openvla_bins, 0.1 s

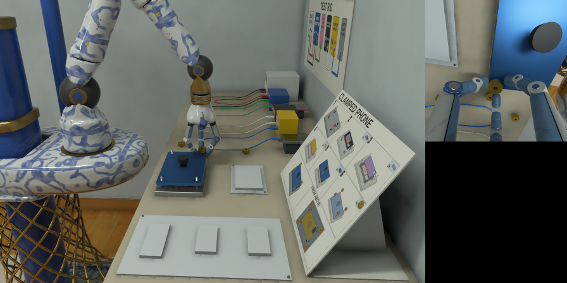R -33 21 1112, 1 92 40, -91 -16 38, 33, tips 0 -25 147, 21 12 147, -21 12 146. Base. Camera 505, -1 -92 -38

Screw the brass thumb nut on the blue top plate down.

128 128 128 128 128 128 60 128 128 128 128 128 128 128 128 128 128 128 128
